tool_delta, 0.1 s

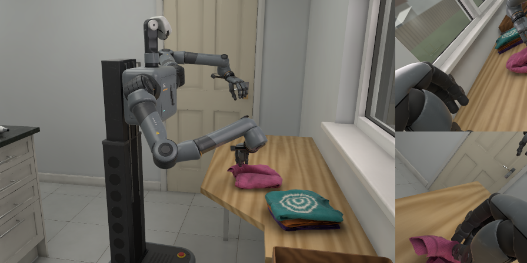R 191 521 1394, -3 96 27, -13 -27 95, 0, tips 18 45 120, 25 60 124, 6 59 124, -13 53 121. L 232 307 1913, 19 94 -28, -52 34 79, 35, tips 16 -21 124, 26 -73 125, 6 -73 125, -15 -73 121. Base. Camera 614, 0 26 97, 100 0 0

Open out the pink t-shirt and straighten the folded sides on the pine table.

R499512500509500501500t504527484i498477490m500487494r500500500 L500500500500500500499t500500500i500501500m500500500r500500500 B500500500
